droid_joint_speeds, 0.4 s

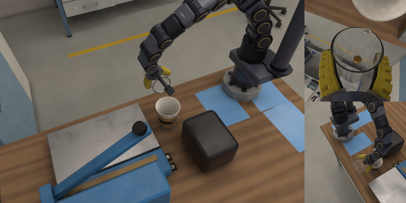R joints 14 14 -19 20 11 24 88, 374 -46 920, -33 -34 -88, 93 2 -36, 62. Camera 641 561 1597, -24 -59 -77, -92 40 -2

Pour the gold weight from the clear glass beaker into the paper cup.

[0.02, 0.02, -0.20, -0.06, -0.05, 0.08, 0.38, 0.51]
